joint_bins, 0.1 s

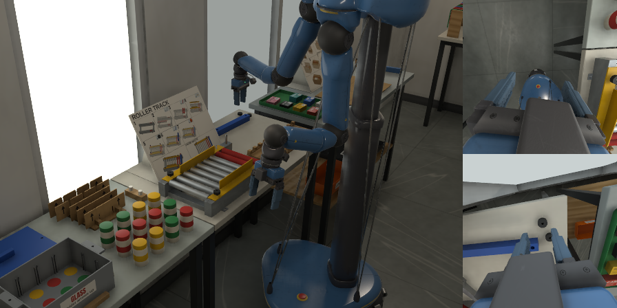R joints 57 20 75 0 -95 -20, 344 -615 81, 0 1 -100, -59 -81 -1, 44. L joints 40 -15 127 0 -103 -1, 302 401 148, 13 11 -99, 64 -77 0, 94. Torso joints 777. Base. Camera 454 1848 1081, -3 -88 -47, -100 2 2

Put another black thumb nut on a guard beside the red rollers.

128 128 127 128 128 128 120 128 128 128 128 128 128 255 128 128 128 128
